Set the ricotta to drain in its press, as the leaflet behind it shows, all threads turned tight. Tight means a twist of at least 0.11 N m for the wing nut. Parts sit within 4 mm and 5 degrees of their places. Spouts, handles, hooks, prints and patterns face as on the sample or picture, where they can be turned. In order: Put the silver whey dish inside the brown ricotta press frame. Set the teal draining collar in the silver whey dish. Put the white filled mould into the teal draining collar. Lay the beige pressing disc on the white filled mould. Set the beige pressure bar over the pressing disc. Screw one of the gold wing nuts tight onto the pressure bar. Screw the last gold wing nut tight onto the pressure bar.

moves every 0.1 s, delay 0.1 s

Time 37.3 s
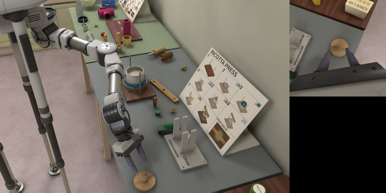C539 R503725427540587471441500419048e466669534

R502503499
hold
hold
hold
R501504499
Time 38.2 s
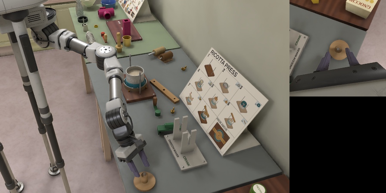C539 R505731425540587470441500420048e464672531

R508518493
R506513495
R504509497
hold
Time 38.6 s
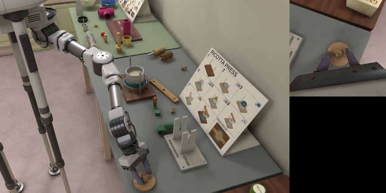C539 R508738422540587470441500419048e461677527

hold
hold
R500500500500500500472
hold
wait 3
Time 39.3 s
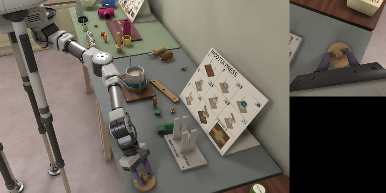C539 R508739422540587470441500420048e461677526

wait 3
R500500500500500500494
hold
hold
R500494500
R500486501
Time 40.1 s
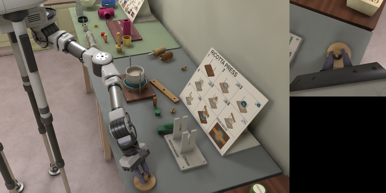C539 R508739422540587470441500420025e461677526

R499474509
R498465519
R498463534500499500500
R497466545500498500500
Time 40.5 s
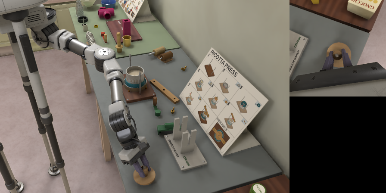C539 R508730425540587470441500420025e464673531

R497473553500497500500
R496477555500496500500
R496481557501496500500
R495482558501496500500
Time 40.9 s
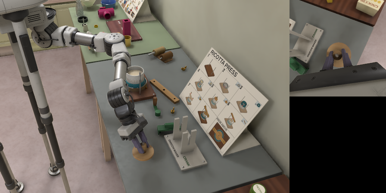C539 R506719445542586471444500417025e474665552

R496482558500496501500
R495483558500497501500
R496483558501497500500
R495483557501496500500
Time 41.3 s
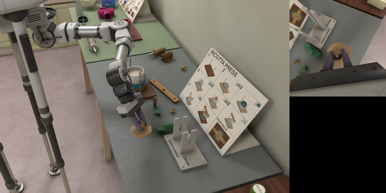C539 R505711468543586473448500415025e477660574

R495483557500496500500
R496483558500496501500
R496483558500497501500
R496483557501497500500
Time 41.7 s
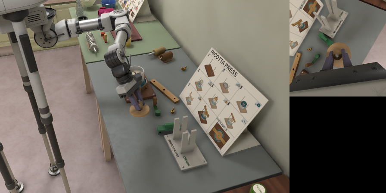C539 R503705490544586476452500412025e475656595

R495484557501496500500
R495483557500496500500
R495483558500496501500
R496483558500497500500
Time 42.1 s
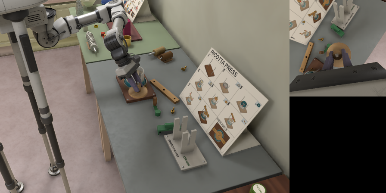C539 R501698513545586478456500410025e468653616

R496485558500497500500
R496487558500496500500e464505548
R496490559500496501500e461508545
R496493559501496500500e459511543
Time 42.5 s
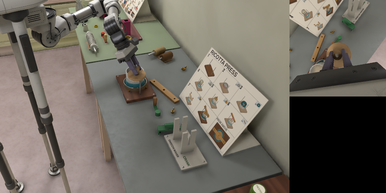C539 R499692536546586480461499408025e455653637

R495500558501496500500e457512539
R495508556500496500500e454516537
R496521550500497500500
R497532541500498500500
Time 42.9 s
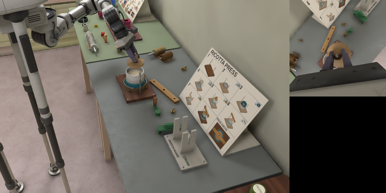C539 R497692560547586483466500406025e438658653

R498538526
R499535513500499500500
R500526505
R500516501
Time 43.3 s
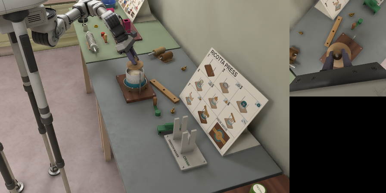C539 R496705572548586483468500405025e426668660

R500507500
R500503500
hold
R500500500
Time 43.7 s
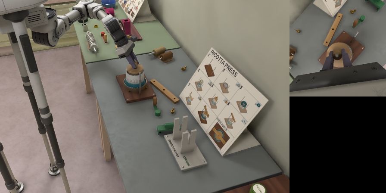C539 R496710572548586484468500405025e425670661

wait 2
R499503499
R499507499
R499511499
R500513500
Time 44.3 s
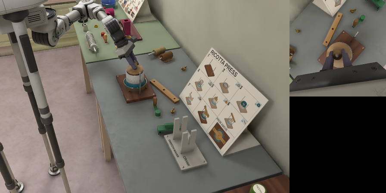C539 R496711572548586484468500405025e425671661

R500513500
R500510500
R499508500
R499506500
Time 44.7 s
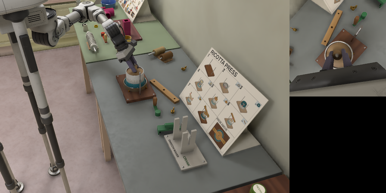C539 R496716572548586484468500405025e425674661

hold
hold
R500501500500500500515
R500500500
hold
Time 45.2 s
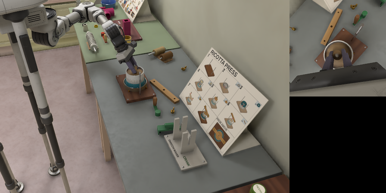C539 R496717572548586484468500405025e425674661

hold
hold
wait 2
R500494500
R500488500
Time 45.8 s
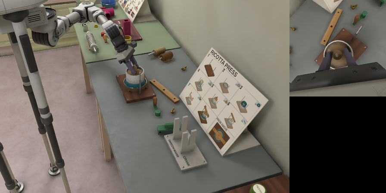C539 R496717572548586484468500405040e425674661

R500480500
R501476500
R507477500500501500500
R516484500500503501500
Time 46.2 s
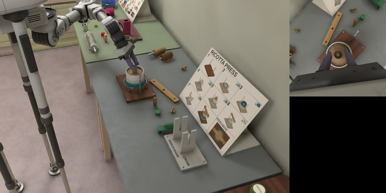C539 R496710572548586484468500405040e425671661

R528496500500509501500
R537506500501515501514
R541513500501519501500
R541516499501519501500
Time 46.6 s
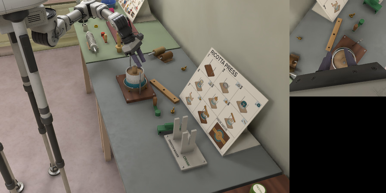C539 R506707572544587479457500410040e429670659

R539521497501519501500
R536525494501519501500
R532530491501520501500
R527533489501519501500
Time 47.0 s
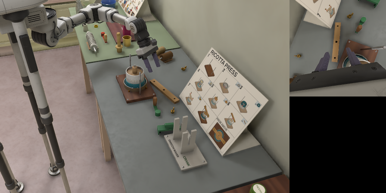C539 R521716571535588469435500424054e438675653

R520533488501516500500
R514530489501512500500
R508522492501507500500
R505513495500503500500
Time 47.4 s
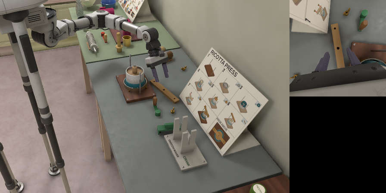C539 R530729566526589463419500441054e446681647

R502506497
R501502499
hold
hold
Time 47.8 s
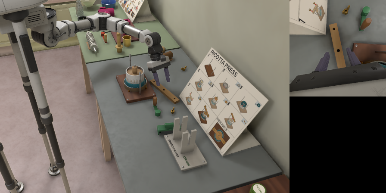C539 R531732565525589463418500443054e447683645

R501503499
R502508497
R504515494
R506519492500500499500
R506518492
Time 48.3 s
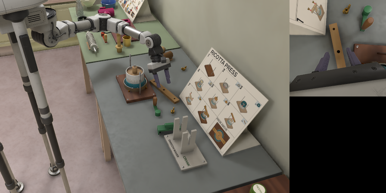C539 R532735564525589463418500443054e448684644

R505515493
R503511495
R502508497
hold
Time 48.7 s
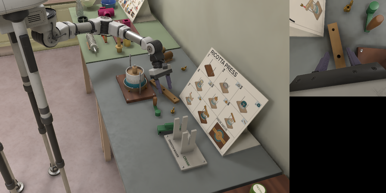C539 R534742561526589463418500443054e450687641

R501501499
hold
R500500500500500500471
hold
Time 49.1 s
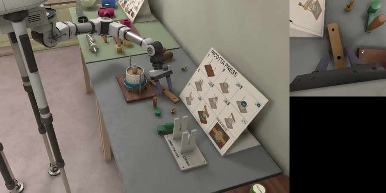C539 R535743560526589463418500443054e450688641

hold
hold
hold
hold
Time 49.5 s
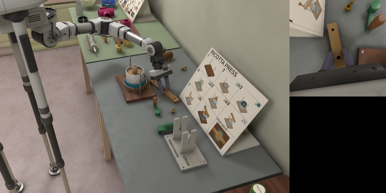C539 R535743561526589463418500443031e450688641

hold
R500500500500500500493
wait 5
R500494500e501501499
R500486500
R498473500500502500500
R494462501500503500500
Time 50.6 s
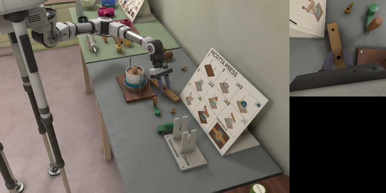C539 R535739561526589463418500443031e450688641

R488452502500505500500
R481449504500507500500
R474450506500508500500
R468453507500508501500
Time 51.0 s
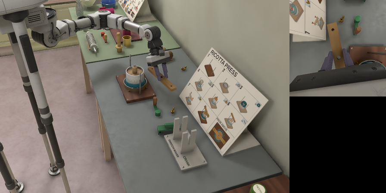C539 R529720562524589461414501450031e449679644

R462457508500508501500
R459461509500509500500
R457463510500508500500
R457466510500508501500
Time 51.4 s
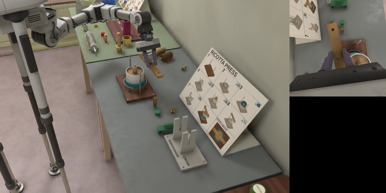C539 R514703565519589458408501460031e442672651

R460474509500507501500
R465485507500506501500
R475501505500504500500
R484514504
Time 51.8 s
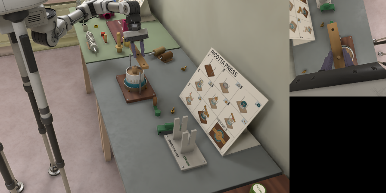C539 R499694568515589457405500468031e433668657

R492517502
R497513501
R500507500
hold
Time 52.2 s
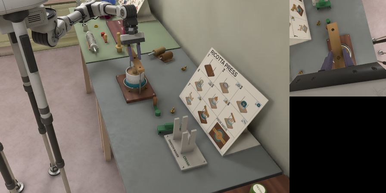C539 R496700569515589457405501469031e429671659

R500501500
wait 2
R500501500
R500504500e501506499
R500506500
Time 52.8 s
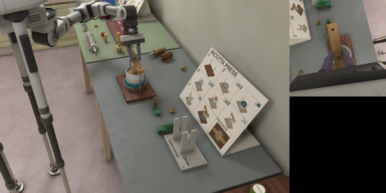C539 R496700569515589457405501469031e429672659

R500506499
R500505500
R499506500
R499506500
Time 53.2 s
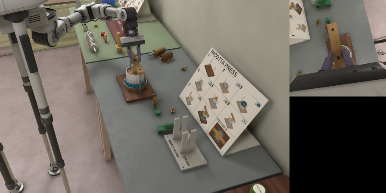C539 R496703569515589457405501469031e429674659

R500506500
R500506500
R500506500
R500506500
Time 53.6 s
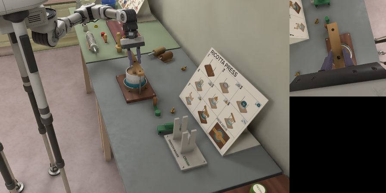C539 R496705569515589457405501469031e428675659

R500505500
R500505500
R500506500
R500506500
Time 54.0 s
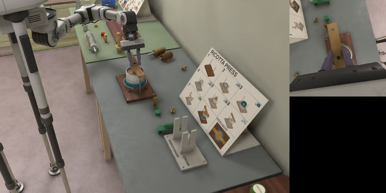C539 R496708569515589457405501469031e428677659

R500506500
R500505500
hold
R500500500
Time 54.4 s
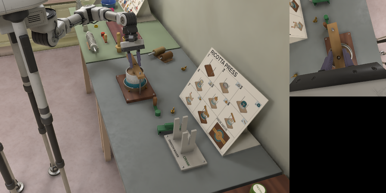C539 R496709569515589457405501469031e427678659

hold
hold
hold
hold
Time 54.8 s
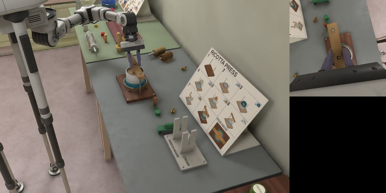C539 R496709569515589457405501469031e428677659

hold
R500500500500500500515
hold
hold
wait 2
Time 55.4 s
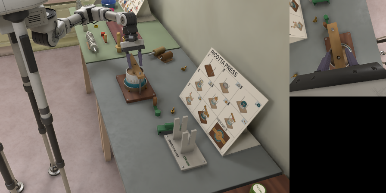C539 R495709569515589457405501469046e428677659

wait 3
R500495500
R501488500
R503478497
R506472491500498500509
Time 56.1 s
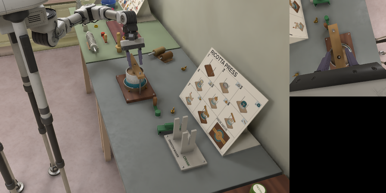C539 R496706569515589457405501469046e428676659

R515473479501493500500
R524479467502488500500
R531488457502485500500
R533496454502483500500
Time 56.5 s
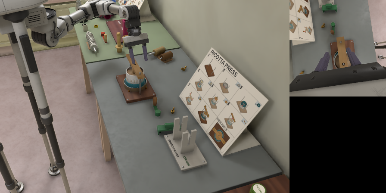C539 R503696559519590461409501458055e437667654

R534504454502483500500
R534511455502483500500
R534520459503483500500e538494456
R534529463503482500500
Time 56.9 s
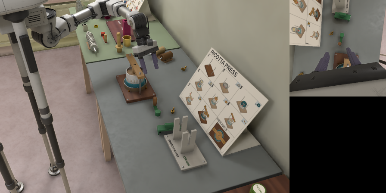C539 R516698541527591469421502438055e454658639

R533537470502482500500
R531543475502483500500
R528547482502483500500
R525548485502484500500
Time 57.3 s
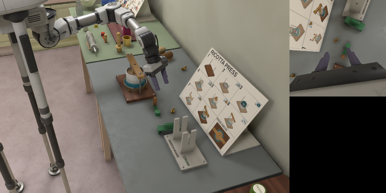C539 R529713529533592480438504422055e466660623

R521544491502487500500
R516537494502492500500
R510527497501496500500
R505516498500498500500
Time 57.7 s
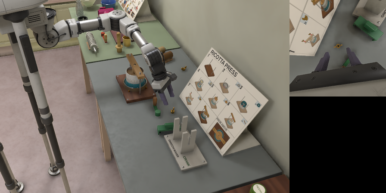C539 R537729525535593487451506413055e472666612

R503508500
hold
hold
hold
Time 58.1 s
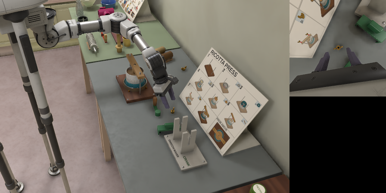C539 R538732525535593488452506412055e472668610

R502503499501500504500
R504506499503499508500
R505509498505498513500
R506509498505498515500
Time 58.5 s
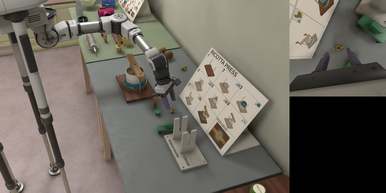C539 R539734525528595490452505412055e473669607

R505510497505497517500
R504510498505497516500
R502512498504498513500
R502513499503499509500
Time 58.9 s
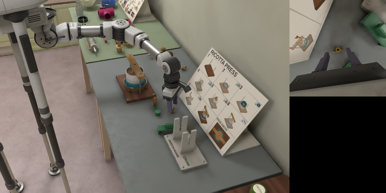C539 R541738524506600498455501411055e477671594

R501513500502499505500
R501511500
R500506500
hold
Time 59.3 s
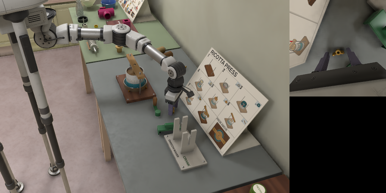C539 R541742524500600500456500410055e477674587

R500500500
R500500500500500500476
R500500500
hold
hold
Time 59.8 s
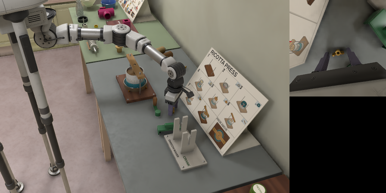C539 R541743524500600500456500410049e477674587

hold
hold
R500500500500500500492
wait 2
R500494500
R499486501500498500500
R495472503500489500500
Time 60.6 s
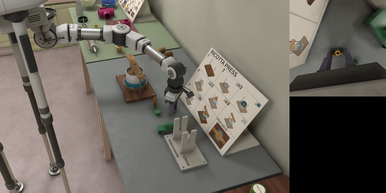C539 R541742524500600500456500410036e477674587

R490461507500479500500
R482454513500466500500
R474453518500457501500
R468455521500453501500
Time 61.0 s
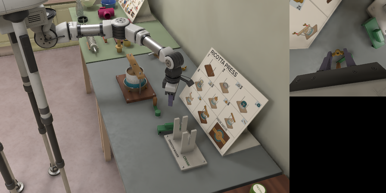C539 R537728526501600500481500402036e477666594

R465458523500452501500
R463460525500452501500e485478538
R462461526500452501500
R461462526500452501500
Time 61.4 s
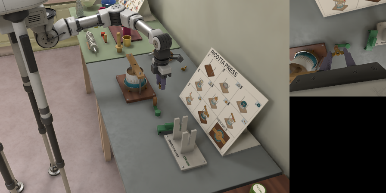C539 R524711535501600500546499411036e471656609

R461465525500453501500
R464471524500457502500
R468481522500464502500
R475497516500475501500
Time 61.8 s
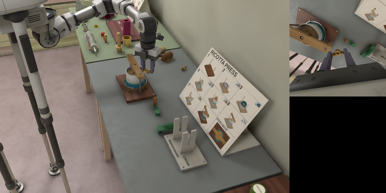C539 R509697545501600500590499456036e463645623

R483511510500485500500
R491516505
R497513502500498501500
R500508500
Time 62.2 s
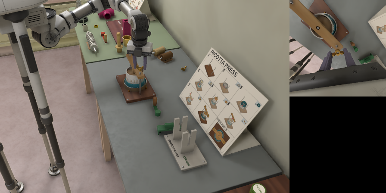C539 R501698550501600500598499480036e458644630

hold
hold
hold
R500501501
R501502503
